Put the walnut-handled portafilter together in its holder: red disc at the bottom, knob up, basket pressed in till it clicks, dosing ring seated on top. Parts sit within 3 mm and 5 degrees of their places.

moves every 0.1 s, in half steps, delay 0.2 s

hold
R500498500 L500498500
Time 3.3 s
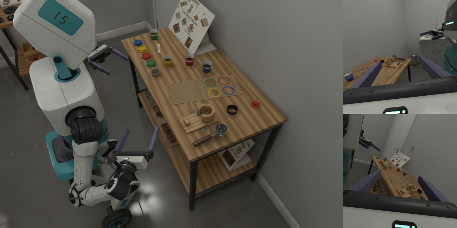C550 R459706404522507597594472481128e392753356 L419714514578507438438499421128e320752513

R500492500e500492500 L500492500e500492500
R500490500e500490500 L500490500e500490500
Re499494502
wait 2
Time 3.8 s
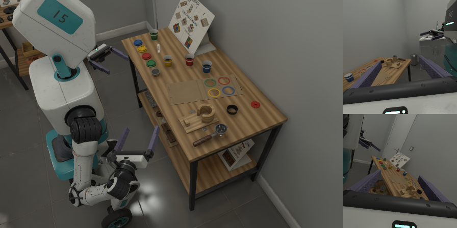C550 R459705404522507597594471481128e393752356 L419713514578507438438499421128e321750513

hold
B500500495
B500500483
B500500468
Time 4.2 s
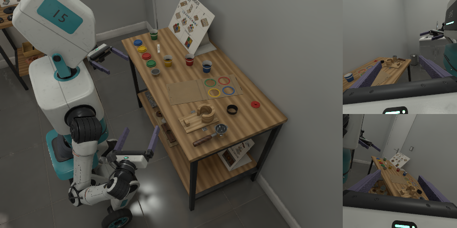C550 R459705404522507597594472481128e392751356 L419713514578507438438499421128e320750513

R500500498 L502500500 B500500453
B500500442
B500500435
B500500432
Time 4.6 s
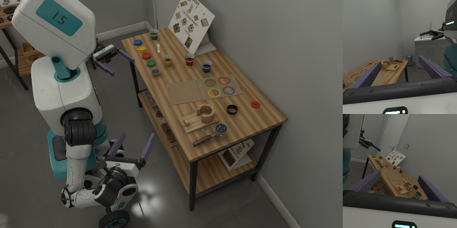C550 R456705396531507595592472472128e385751355 L426713509572507431431499427128e328750517

L500500498 B500500434
B500500440
R500500500 L500500500 B500500449
B500500462
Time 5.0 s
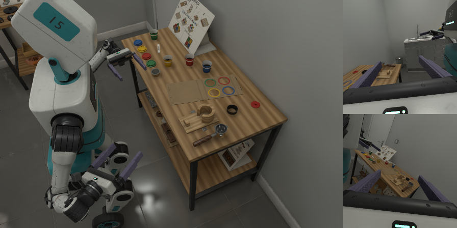C550 R445705378552507585583472452128e369751353 L442713494555507417417499445128e346750525

B500500477
R500500502 L499500502 B500500490
B499500486
B497500470
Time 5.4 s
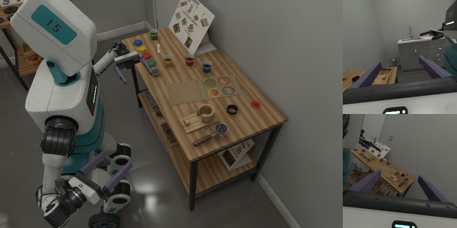C550 R439705371560507580578472444128e359751354 L447713487546507412411499453128e357750527

B496500453
B496500445
L502500500 B496500444
R500500500 B496500452
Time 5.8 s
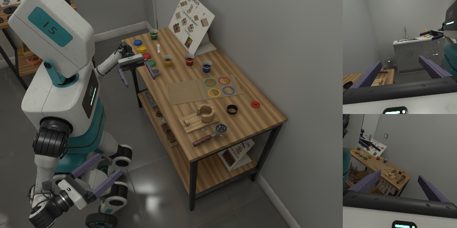C550 R430705364568507573571472436128e351751356 L451713479537507407407499463128e364750528

B497500466
B499500485
R502500501 L499500502
hold
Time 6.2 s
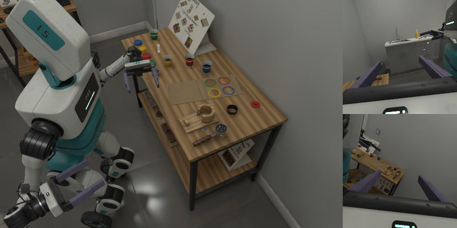C550 R419705357577507563562472427128e338751360 L455713468524507403403499476128e377750528

hold
hold
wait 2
L501500498499500502500
L505500495497502505500
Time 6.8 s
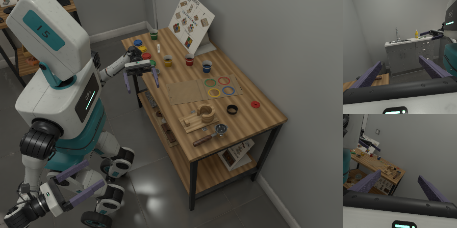C550 R420705357577507564563472427128e338751360 L455713468525507403403499475128e377750528

L510500489496502507500e519506493
L512500482495504512500e526510489
L514502476494506516500e532510488
L517502471494506518500e538510486
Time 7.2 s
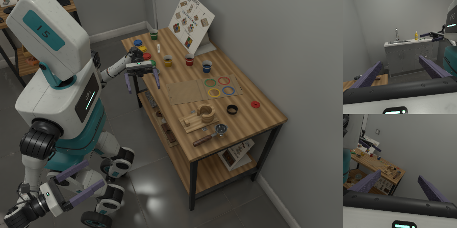C550 R420705357577507564563472427128e338751360 L456713466523506403403493477128e378751527

L520500466493508522500e544510485
L522500457494510526500e551510483
L524500448495512528500e557508481
L522500441498512532500e562506478
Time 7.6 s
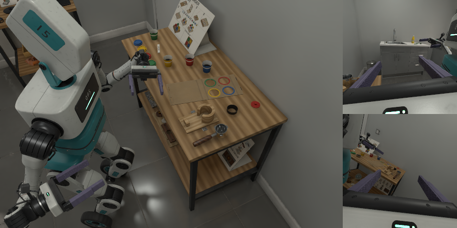C550 R420705357577507564563472427128e338751360 L461713459516504401404477484128e387753524

L520500435500514533500e568504474
L518500427505516534500e574498473
L517500419509516537500e577492472
L513502412514516538500e581488471
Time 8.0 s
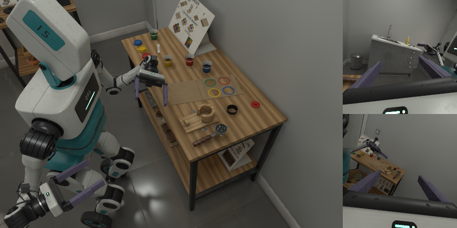C550 R420705357577507564563472427128e338751360 L465713445503505400411454495128e401755519

L508506409520514536500e583482470
L503508406525512535500
L499514407532510535500
L498520410537506532500
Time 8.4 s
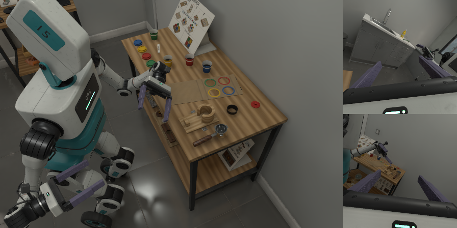C550 R420705357577507564563472427128e338752360 L468714425488516402428431497128e420752513

L499526416542502528500e585448468
L501534423548496525500e581438471
L506542434551488520500e575432470
L513548445553480513500e569428472
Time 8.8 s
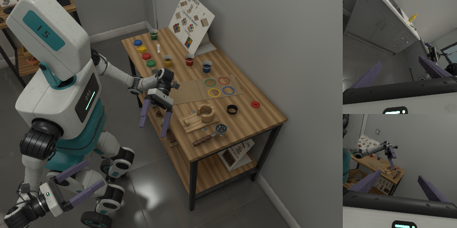C550 R420705357577507564563472427128e338752360 L468719406477540411446419477128e439742505

L525552459553474507500e565422473
L533556475554470503500e557420473
L537560491551466497500e547422474
L538562503549466491500e537426474
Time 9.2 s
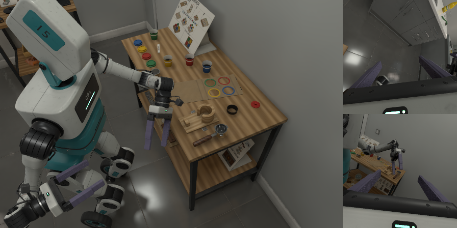C550 R420705357577507564563472427128e338751360 L471728395483567428458429444128e455726499

L541560516546466488500e530430474
L551554528543464483500e525432477
L561544538538462480500e520434480
L570530546535462475500e515436480
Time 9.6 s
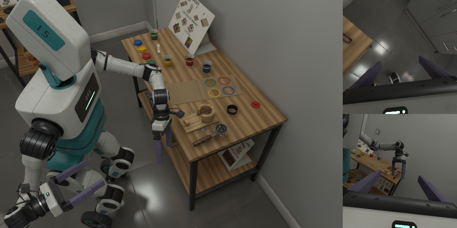C550 R420705357577507564563472427128e338751360 L481744396504592461478463410128e464710493

L575518553532462471500e512440481
L578506556527464470500e508444483
L579494558523466469500e505446488
L575484557519468468500e503448489
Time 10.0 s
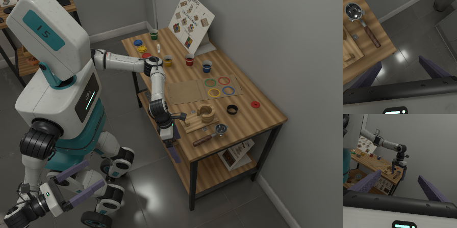C550 R420705357577507564563472427128e338751360 L497750407530595491502490400128e467695488

L572476554516470467500e501452489
L567472551513474470500e499456490
L558470547510478473500e499460494
L550468541508482475500e498466492
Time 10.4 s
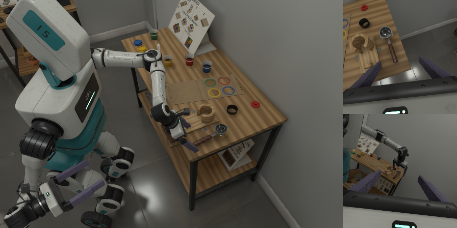C550 R420705357577507564563472427128e338751360 L513746420552584514525501403128e468684485

L539470533507484480500e498474490
L529476526506488484500e498484492
L523482519503492487500e499490496
L513490511502496493500e499492502
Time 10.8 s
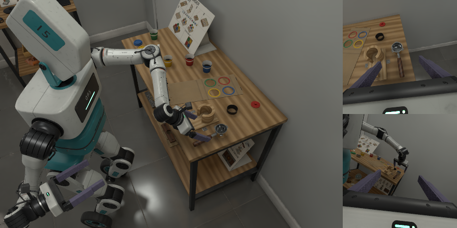C550 R420704357577507564563471427128e338751360 L523740428562574525537501407128e468676484

L505494505
hold
hold
L504516501500500498460
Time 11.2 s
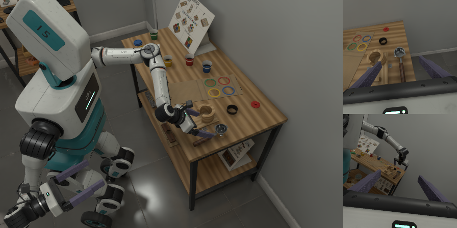C550 R420705357577507564563472427128e338751360 L526737431565570529541500409128e467675483

L510534506500500498460
L515550509500500500460
L519560512498500500460
L519564510498500500462
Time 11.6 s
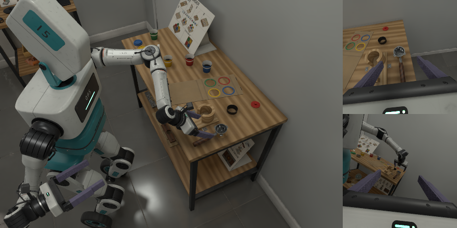C550 R420705357577507564563472427128e338751360 L528742432566569529541500409105e468677483

L517564510500500500500
L511566503
L505566503
L500556500
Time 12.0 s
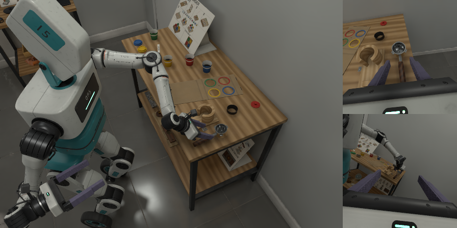C550 R420705357577507564563472427128e338751360 L532756434565570529541500409057e468685483

L500544500
L500536500
L500530500
L500516498
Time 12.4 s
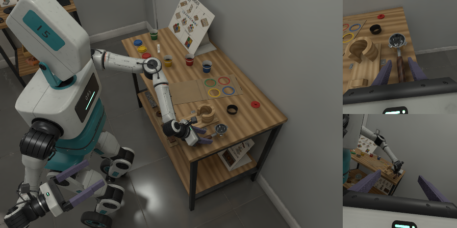C550 R420705357577507564563472427128e338751360 L532767434566570529541500409056e467692481

hold
L500500500
hold
L500500502500500500460
L500500500500500500460
L500500500500500500460
hold
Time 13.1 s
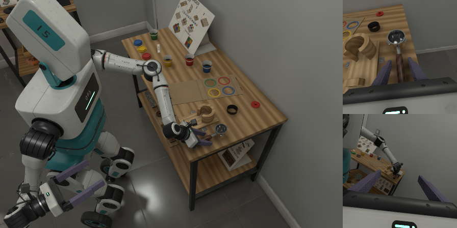C550 R420705357577507564563472427128e338751360 L532771434566570529541500409056e467694480

L500500500500500500463
hold
L500496500
L500484500
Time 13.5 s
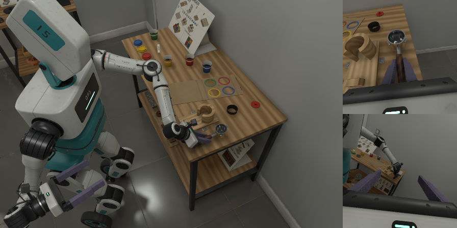C550 R420705357577507564563472427128e338751360 L532771434566570529541500409024e467694480

L499462502
L494432510
L488410519e508438533
L480412534
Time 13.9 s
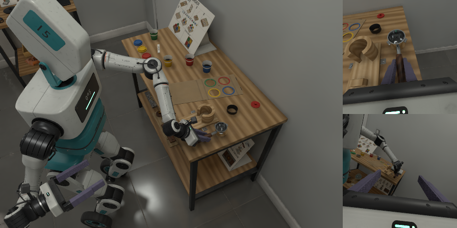C550 R420705357577507564563472427128e338751360 L531766434565570529540500409024e467692481

L471426549
L463452565
L457474575
L453502582
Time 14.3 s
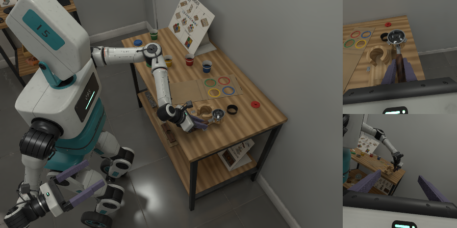C550 R420705357577507564563472427128e338751360 L527750441566570528540499408024e468680492

L454520580502496500500
L466524560
L478520537
L488512518
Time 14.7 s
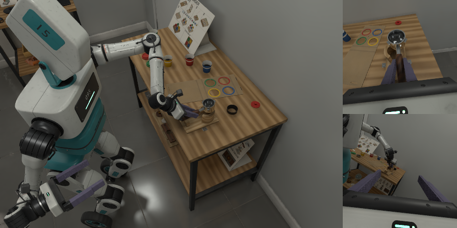C550 R420705357577507564563472427128e338751360 L516750460565570529541499409024e466678509

L495502505500500500500
L500498500
hold
L500500500
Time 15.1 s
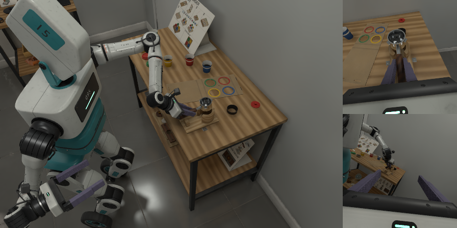C550 R420705357577507564563472427128e338751360 L514752463565570529542500409024e465679514

L500512500
L500524500500502498500
L500530500
L500528500500502502500e500508494
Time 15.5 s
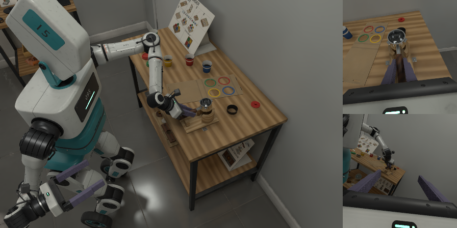C550 R420705357577507564563472427128e338751360 L514754463565570529541499409024e465680514

L500518498496500509500
L500506498493500514500
L500506500494500516500
L500510500495500512500
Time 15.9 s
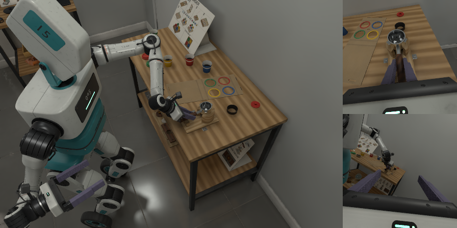C550 R420705357577507564563472427128e338751360 L514759463562574527541499409024e465682514

L500518500497500505500
L500520500
L500512500
hold
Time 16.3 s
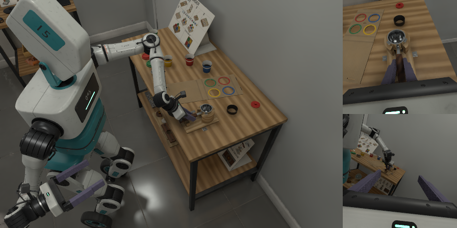C550 R420705357577507564563472427128e338751360 L514763463556579524541500409024e464683516

hold
L500502500500500500522
hold
hold
hold
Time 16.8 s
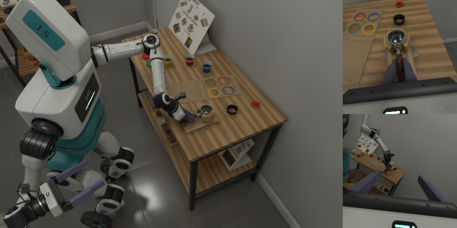C550 R420705357577507564563472427128e338751360 L514764463556579524541499409024e464684516

hold
hold
L500490500
L500474500
L500448500
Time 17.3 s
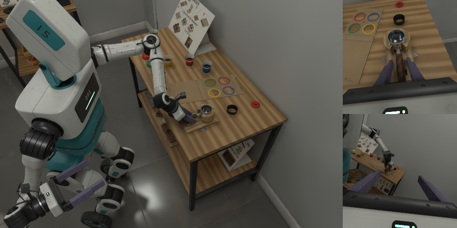C550 R420705357577507564563472427128e338751360 L514764463556579524541499409046e464684516

L500420500e494454510
L500418500
L500438500
L500466502
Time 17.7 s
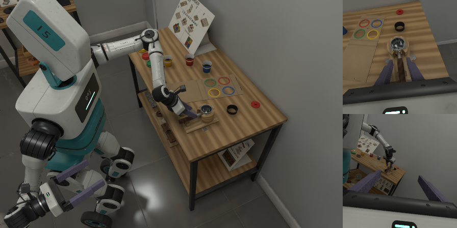C550 R420705357577507564563472427128e338752359 L514750463556579524540499409046e464678517

L500486502
hold
hold
hold
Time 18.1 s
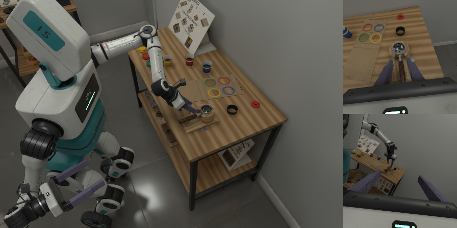C550 R420705357577507564563472427128e338752359 L514743463556579524541499409046e463673519

B507500493
B520500481
L503504497 B534499467
L503504497500500502500 B545498456
L501502496 B553497447
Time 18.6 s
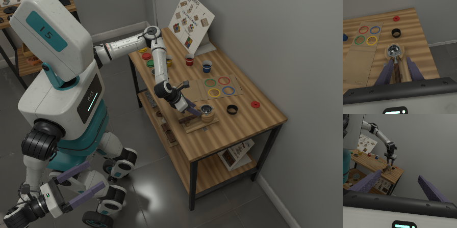C550 R422704354579507560560471425128e340752360 L521743456557579522537499407046e469673516

R500500498 B558497442
B560497441
B558497444
B552497449
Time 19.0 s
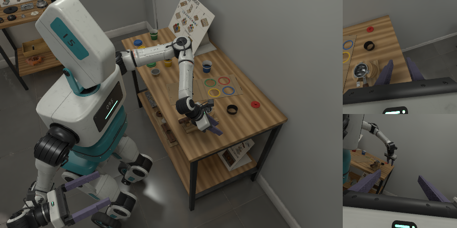C550 R431704340588507546546472416128e350752360 L546744425560579512521500402046e502673493

B543498457
B531499467
R499500502 L499498502 B518500480
B506500493
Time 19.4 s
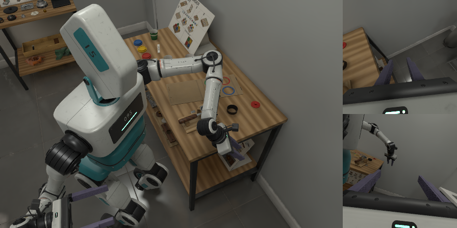C550 R438705328594507534535472411128e361752358 L563744396561579504508500400046e533673465

R499498502 L499496504
hold
L500500500
hold
